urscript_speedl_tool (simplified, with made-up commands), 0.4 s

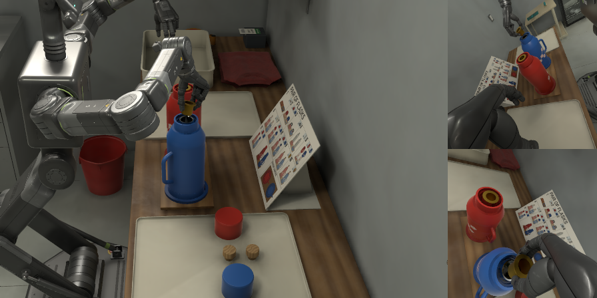R -79 831 1440, -16 97 -16, 68 23 69, 28, tips 15 24 124, 24 66 126, 6 68 125, -10 43 56, -22 42 50. L -200 811 1922, 0 100 0, -51 0 86, 76, tips 15 -1 124, 24 -92 125, 7 -93 125, -10 -40 65, -21 -39 60. Base. Camera 1181, 2 57 82, 100 -4 0

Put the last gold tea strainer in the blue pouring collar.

right: speedl(in_tool([0.004, 0.001, 0.037, -0.08, 0.00, 0.00]), a=5)
right: rq_move(220)
right: set_thumb([0.002, -0.001, -0.002])
right: set_index([0.000, 0.000, -0.004])
right: set_middle([0.000, 0.000, 0.000])
right: set_ring([0.000, 0.000, 0.000])
right: set_little([0.000, 0.000, 0.000])
left: speedl(in_tool([0.000, 0.000, 0.000, 0.00, 0.00, 0.00]), a=5)
left: rq_move(53)
left: set_thumb([0.000, 0.000, 0.000])
left: set_index([0.000, 0.000, 0.000])
left: set_middle([0.000, 0.000, 0.000])
left: set_ring([0.000, 0.000, 0.000])
left: set_little([0.000, 0.000, 0.000])
set_base([0.000, 0.000, 0.000])
